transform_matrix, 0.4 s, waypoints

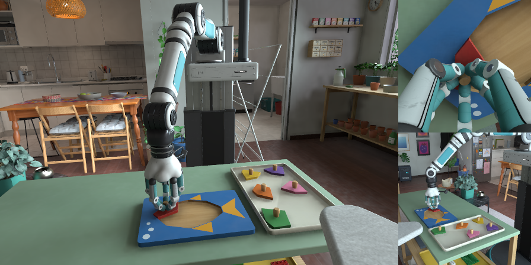R 696 -172 34, 0 0 -100, 100 6 0, 11, tips 0 -13 146, 12 -4 146, 8 11 146, -8 11 146, -13 -4 146. Base. Camera 1299 -79 416, -96 1 -28, 2 100 -3
matrix: -0.063 0.998 0.001 0.696 0.998 0.063 -0.002 -0.172 -0.002 0.001 -1.000 0.034; gripper: 0.011; thumb: 0.000 -0.013 0.146; index: 0.012 -0.004 0.146; middle: 0.008 0.011 0.146; ring: -0.008 0.011 0.146; little: -0.013 -0.004 0.146
base: 0.000 0.000 0.000

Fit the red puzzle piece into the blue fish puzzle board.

matrix: -0.063 0.998 0.001 0.696 0.998 0.063 -0.002 -0.171 -0.003 0.001 -1.000 0.032; gripper: 0.014; thumb: 0.000 -0.014 0.146; index: 0.015 -0.005 0.145; middle: 0.008 0.012 0.146; ring: -0.009 0.012 0.146; little: -0.015 -0.005 0.146
